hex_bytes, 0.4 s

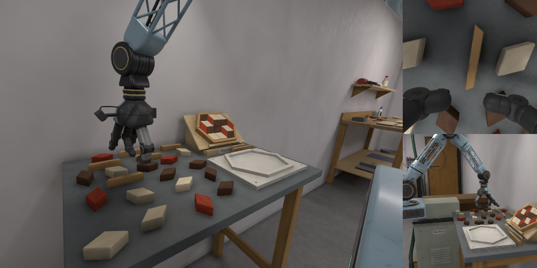R -183 220 522, 0 100 0, -68 0 74, 36, tips 0 -34 158, 30 120 161, 0 26 158, -30 120 161. Base. Camera 295, 2 24 97, 100 -7 0

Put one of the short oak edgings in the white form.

95A86A9038027E790CBD280082F80280080C7FE8007FA80780080C7FE800800800
